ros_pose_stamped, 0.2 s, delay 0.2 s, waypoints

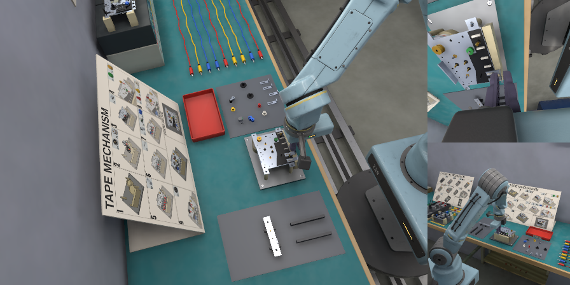R 424 -96 80, 0 0 -100, -100 -2 0, 8. Camera 622 276 791, 0 -52 -85, -97 19 -12
pose: {position: {x: 0.4239, y: -0.0961, z: 0.0797}, orientation: {x: -0.715, y: 0.699, z: 0.003, w: 0.000}}
gripper: {position: 0.0080}

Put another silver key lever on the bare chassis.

pose: {position: {x: 0.4229, y: -0.1221, z: 0.0917}, orientation: {x: -0.710, y: 0.704, z: 0.000, w: -0.001}}
gripper: {position: 0.0090}
